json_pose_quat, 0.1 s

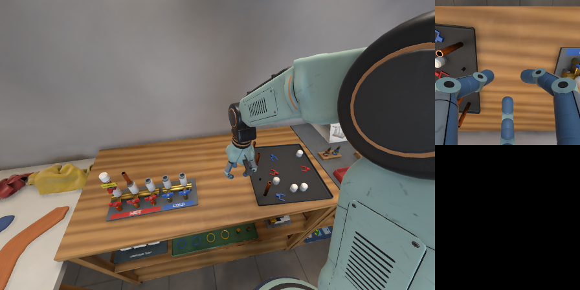R 404 54 1047, 0 0 -100, 49 87 0, 43, tips 0 -30 147, 26 15 147, -26 15 147. Base. Head -11 45. Camera 50 195 1561, 69 -13 -71, -18 -98 0
{"arm": {"position": [0.404, 0.054, 1.047], "rotation": [0.001, -0.255, -0.967, -0.001], "gripper": 0.043, "thumb": [0.000, -0.030, 0.147], "index": [0.026, 0.015, 0.147], "middle": [-0.026, 0.015, 0.147]}, "base": [0.000, 0.000, 0.000], "head": [-0.184, 0.787]}

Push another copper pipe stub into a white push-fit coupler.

{"arm": {"position": [0.397, 0.003, 1.036], "rotation": [0.000, -0.255, -0.967, 0.003]}}
